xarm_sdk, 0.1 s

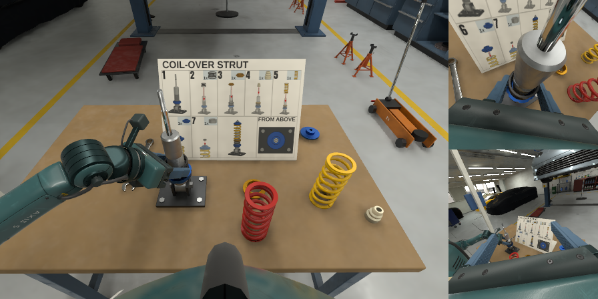R 252 -332 479, 77 64 -7, 64 -77 2, 110. L 459 120 119, 57 -47 -68, -64 -77 -1, 56. Base. Head 0 45. Camera 110 0 522, 71 0 -71, 0 -100 0
right.set_servo_cartesian([251.8, -331.7, 479.2, 163.5, -85.9, 56.3])
right.set_gripper_position(850)
left.set_servo_cartesian([459.5, 119.5, 118.5, -179.4, -47.4, -40.5])
left.set_gripper_position(434)
base.move(0.0, 0.0, 0.0)
head.move(0.1, 45.0)

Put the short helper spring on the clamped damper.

right.set_servo_cartesian([252.4, -331.6, 479.3, 164.0, -85.8, 55.8])
left.set_servo_cartesian([458.6, 119.4, 113.6, -179.3, -46.7, -40.6])
left.set_gripper_position(581)
base.move(-0.2, -0.1, 0.0)
